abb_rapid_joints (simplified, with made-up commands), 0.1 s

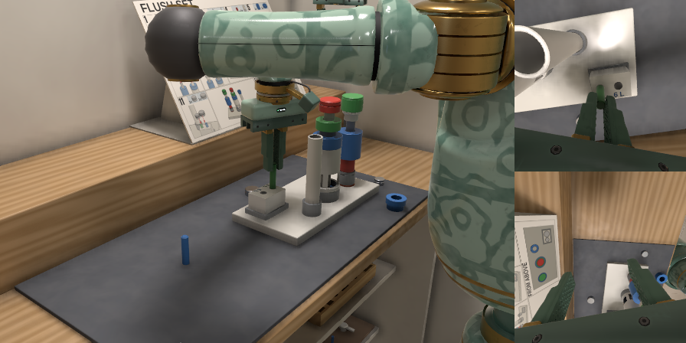R joints 124 20 -115 70 152 -105 138, 560 -147 299, -1 0 -100, -88 -47 1, 68. L joints 95 43 -100 115 115 -97 -90, 422 172 118, 0 0 -100, 21 98 0, 10. Torso joints 353. Base. Camera -264 810 483, 70 -61 -38, -66 -75 1
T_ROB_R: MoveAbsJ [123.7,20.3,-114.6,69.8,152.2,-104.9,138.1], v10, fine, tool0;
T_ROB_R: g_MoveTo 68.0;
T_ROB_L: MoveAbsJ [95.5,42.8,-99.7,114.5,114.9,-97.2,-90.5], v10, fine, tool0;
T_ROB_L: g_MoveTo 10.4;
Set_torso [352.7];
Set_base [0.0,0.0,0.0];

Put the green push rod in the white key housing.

T_ROB_L: MoveAbsJ [94.0,42.8,-99.9,114.3,113.0,-96.2,-90.7], v60, fine, tool0;
T_ROB_L: g_MoveTo 0.0;
Set_base [0.1,0.0,0.0];
